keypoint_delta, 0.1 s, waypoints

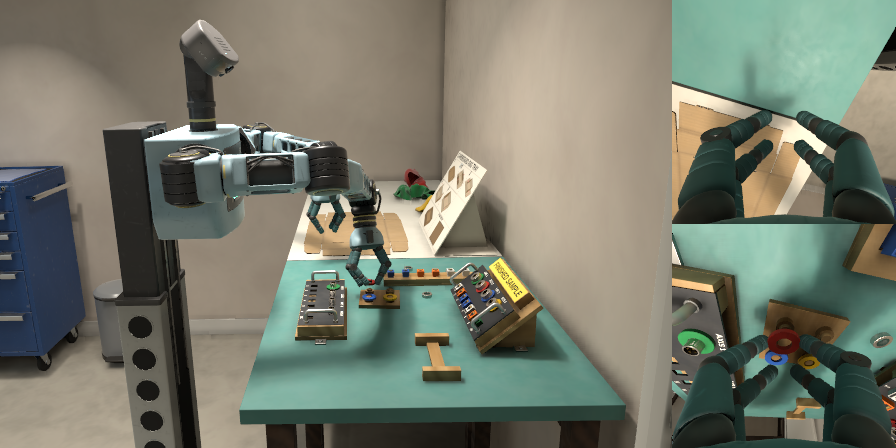R 72 511 1350, 6 94 -33, 99 -1 17, 29, tips 19 -22 130, 19 22 131, -19 15 129, -19 -15 129. L -41 450 1646, 0 100 0, -96 0 -28, 24, tips 19 20 131, 19 -20 131, -19 -20 131, -19 19 131. Base. Camera 561, -1 26 97, 100 3 0

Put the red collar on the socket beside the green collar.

R459468459514500500485500495t500507498i500488496m500496499r500503499 L500500500496500499504500501i500500500m500500500r500500500 B500500500
